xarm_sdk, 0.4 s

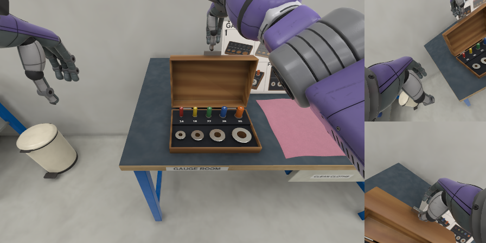R 766 -99 1070, 3 -1 -100, 100 0 3, 32, tips 15 23 125, 21 70 126, 4 70 126, -12 71 122. L 457 239 1103, 0 1 -100, -100 0 0, 61, tips 15 -9 125, 21 -84 125, 4 -85 125, -12 -85 122. Base. Head 0 46. Camera 175 0 1289, 70 0 -72, 0 -100 0
right.set_servo_cartesian([765.6, -98.9, 1070.0, 178.0, 0.3, 89.8])
right.set_gripper_position(286)
right.move_thumb(15.1, 22.8, 124.7)
right.move_index(20.7, 70.0, 125.6)
right.move_middle(3.6, 70.0, 125.7)
right.move_ring(-12.4, 70.5, 122.0)
left.set_servo_cartesian([457.3, 239.1, 1103.1, 179.8, 0.3, -89.8])
left.set_gripper_position(536)
left.move_thumb(14.7, -8.9, 124.7)
left.move_index(20.6, -84.0, 125.5)
left.move_middle(3.9, -84.8, 125.4)
left.move_ring(-12.2, -84.9, 121.9)
base.move(0.0, 0.0, 0.0)
head.move(0.0, 45.8)

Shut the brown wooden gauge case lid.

right.set_servo_cartesian([763.8, -100.1, 1060.8, 178.0, 0.4, 89.8])
right.set_gripper_position(190)
right.move_thumb(15.3, 31.1, 122.9)
right.move_index(20.7, 65.3, 124.8)
right.move_middle(3.8, 67.2, 125.0)
right.move_ring(-12.4, 66.5, 122.0)
left.set_servo_cartesian([457.4, 239.2, 1102.8, 179.8, 0.3, -89.6])
left.set_gripper_position(539)
left.move_thumb(14.5, -9.0, 124.8)
left.move_index(20.6, -83.9, 125.5)
left.move_middle(3.9, -84.7, 125.3)
left.move_ring(-12.2, -85.1, 122.0)
base.move(0.0, -0.1, 0.0)
head.move(0.0, 45.7)
